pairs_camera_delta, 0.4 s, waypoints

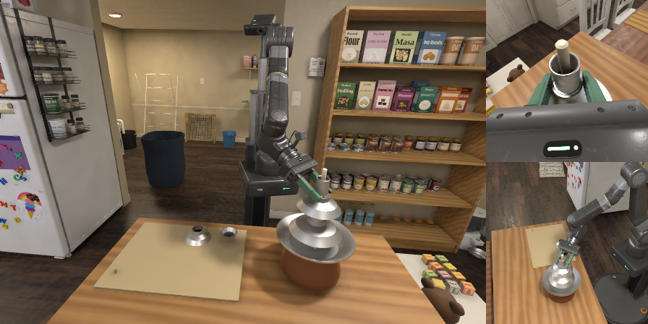R 213 86 645, 57 71 -41, -73 22 -64, 47. Base. Camera 565, 3 -94 -35

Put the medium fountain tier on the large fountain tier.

position x=-1 y=+22 z=+8 rotation rx=-0.2 ry=+0.8 rz=+0.1 grip=-10 | base forward=+0 left=+0 turn_left=+0.0
